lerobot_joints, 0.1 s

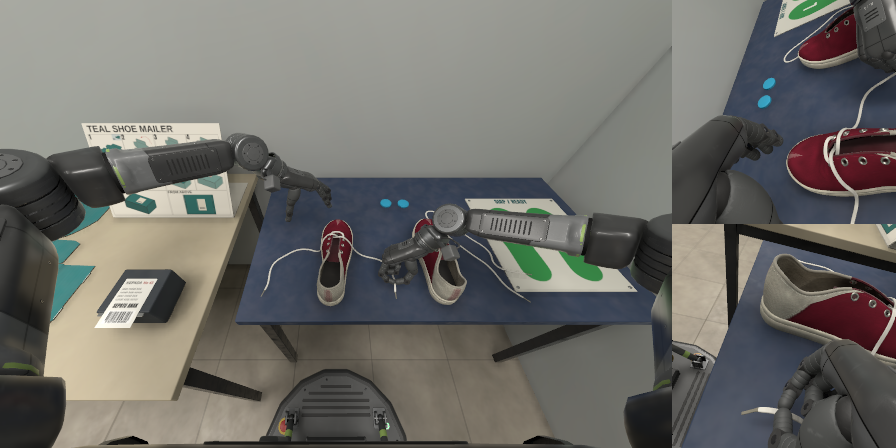R joints 87 49 -113 97 125 -49 -44, 374 -157 39, -39 2 -92, 22 97 -7, 0, tips 18 39 107, 19 52 109, 6 44 66, -10 42 59, -22 41 54. L joints 98 35 -105 87 112 -44 -19, 531 73 160, -8 -5 -100, -46 89 -1, 96, tips 15 13 123, 21 -106 124, 4 -106 125, -13 -107 121, -28 -105 102. Torso joints 274. Base. Head 0 46. Camera 101 -1 601, 65 0 -76, 0 -100 0
{"right_j1.pos": 86.8, "right_j2.pos": 49.4, "right_j3.pos": -112.5, "right_j4.pos": 97.0, "right_j5.pos": 125.5, "right_j6.pos": -48.7, "right_j7.pos": -44.2, "right_grip.pos": 0, "right_thumb_x.pos": 17.8, "right_thumb_y.pos": 39.2, "right_thumb_z.pos": 106.8, "right_index_x.pos": 19.2, "right_index_y.pos": 51.7, "right_index_z.pos": 108.5, "right_middle_x.pos": 6.3, "right_middle_y.pos": 44.1, "right_middle_z.pos": 66.2, "right_ring_x.pos": -9.9, "right_ring_y.pos": 41.8, "right_ring_z.pos": 59.1, "right_little_x.pos": -21.8, "right_little_y.pos": 40.8, "right_little_z.pos": 53.7, "left_j1.pos": 98.4, "left_j2.pos": 35.4, "left_j3.pos": -104.8, "left_j4.pos": 86.6, "left_j5.pos": 111.7, "left_j6.pos": -43.5, "left_j7.pos": -19.2, "left_grip.pos": 100, "left_thumb_x.pos": 14.8, "left_thumb_y.pos": 12.5, "left_thumb_z.pos": 122.8, "left_index_x.pos": 20.6, "left_index_y.pos": -106.0, "left_index_z.pos": 124.0, "left_middle_x.pos": 4.3, "left_middle_y.pos": -106.5, "left_middle_z.pos": 125.0, "left_ring_x.pos": -12.6, "left_ring_y.pos": -106.5, "left_ring_z.pos": 121.5, "left_little_x.pos": -28.1, "left_little_y.pos": -104.5, "left_little_z.pos": 102.1, "t1.pos": 273.8, "forward.pos": 0.0, "left.pos": 0.0, "turn_left.pos": 0.0, "pan.pos": 0.0, "tilt.pos": 45.8}

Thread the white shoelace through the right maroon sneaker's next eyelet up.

{"right_j1.pos": 91.6, "right_j2.pos": 51.2, "right_j3.pos": -116.7, "right_j4.pos": 103.3, "right_j5.pos": 117.1, "right_j6.pos": -40.3, "right_j7.pos": -28.5, "right_grip.pos": 0, "right_thumb_x.pos": 18.3, "right_thumb_y.pos": 43.2, "right_thumb_z.pos": 104.8, "right_index_x.pos": 20.2, "right_index_y.pos": 47.7, "right_index_z.pos": 106.5, "right_middle_x.pos": 6.3, "right_middle_y.pos": 44.0, "right_middle_z.pos": 67.6, "right_ring_x.pos": -9.9, "right_ring_y.pos": 42.0, "right_ring_z.pos": 59.3, "right_little_x.pos": -21.6, "right_little_y.pos": 40.7, "right_little_z.pos": 53.9, "left_j1.pos": 98.4, "left_j2.pos": 35.4, "left_j3.pos": -104.8, "left_j4.pos": 86.6, "left_j5.pos": 111.7, "left_j6.pos": -43.5, "left_j7.pos": -19.2, "left_grip.pos": 100, "left_thumb_x.pos": 14.8, "left_thumb_y.pos": 12.6, "left_thumb_z.pos": 123.3, "left_index_x.pos": 20.6, "left_index_y.pos": -106.2, "left_index_z.pos": 123.9, "left_middle_x.pos": 4.4, "left_middle_y.pos": -106.5, "left_middle_z.pos": 124.9, "left_ring_x.pos": -12.6, "left_ring_y.pos": -106.7, "left_ring_z.pos": 121.4, "left_little_x.pos": -28.1, "left_little_y.pos": -104.6, "left_little_z.pos": 102.3, "t1.pos": 273.8, "forward.pos": 0.0, "left.pos": 0.1, "turn_left.pos": 0.0, "pan.pos": 0.0, "tilt.pos": 45.8}
